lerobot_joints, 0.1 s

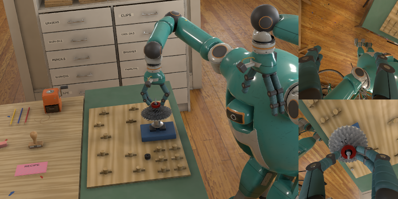R joints 81 106 -52 135 106 -85 96, 339 -328 175, 2 -1 -100, 72 -69 2, 40, tips 0 -29 145, 12 28 147, -12 28 147. L joints 29 137 28 95 -36 112 -56, 302 320 470, 0 0 -100, 0 -100 0, 126, tips 0 75 145, 12 -74 147, -12 -74 147. Torso joints 435. Base. Camera 1024 1226 1092, -34 -81 -47, -90 42 -7
{"right_j1.pos": 80.8, "right_j2.pos": 106.0, "right_j3.pos": -52.0, "right_j4.pos": 134.6, "right_j5.pos": 105.9, "right_j6.pos": -85.0, "right_j7.pos": 95.9, "right_grip.pos": 31, "right_thumb_x.pos": 0.0, "right_thumb_y.pos": -28.9, "right_thumb_z.pos": 145.4, "right_index_x.pos": 11.5, "right_index_y.pos": 27.9, "right_index_z.pos": 146.8, "right_middle_x.pos": -11.5, "right_middle_y.pos": 27.8, "right_middle_z.pos": 146.5, "left_j1.pos": 28.7, "left_j2.pos": 137.1, "left_j3.pos": 27.8, "left_j4.pos": 95.5, "left_j5.pos": -35.5, "left_j6.pos": 112.1, "left_j7.pos": -56.1, "left_grip.pos": 100, "left_thumb_x.pos": 0.0, "left_thumb_y.pos": 75.1, "left_thumb_z.pos": 145.4, "left_index_x.pos": 11.5, "left_index_y.pos": -74.1, "left_index_z.pos": 146.5, "left_middle_x.pos": -11.5, "left_middle_y.pos": -74.1, "left_middle_z.pos": 146.5, "t1.pos": 434.9, "forward.pos": 0.0, "left.pos": 0.0, "turn_left.pos": 0.0}

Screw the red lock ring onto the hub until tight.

{"right_j1.pos": 80.8, "right_j2.pos": 106.0, "right_j3.pos": -52.0, "right_j4.pos": 134.6, "right_j5.pos": 106.0, "right_j6.pos": -85.0, "right_j7.pos": 96.0, "right_grip.pos": 38, "right_thumb_x.pos": 0.0, "right_thumb_y.pos": -33.1, "right_thumb_z.pos": 145.8, "right_index_x.pos": 11.5, "right_index_y.pos": 31.6, "right_index_z.pos": 147.0, "right_middle_x.pos": -11.5, "right_middle_y.pos": 31.7, "right_middle_z.pos": 146.7, "left_j1.pos": 28.7, "left_j2.pos": 137.1, "left_j3.pos": 27.8, "left_j4.pos": 95.5, "left_j5.pos": -35.5, "left_j6.pos": 112.1, "left_j7.pos": -56.1, "left_grip.pos": 100, "left_thumb_x.pos": 0.0, "left_thumb_y.pos": 75.1, "left_thumb_z.pos": 145.4, "left_index_x.pos": 11.5, "left_index_y.pos": -74.1, "left_index_z.pos": 146.5, "left_middle_x.pos": -11.5, "left_middle_y.pos": -74.1, "left_middle_z.pos": 146.5, "t1.pos": 434.9, "forward.pos": 0.0, "left.pos": -0.1, "turn_left.pos": 0.0}
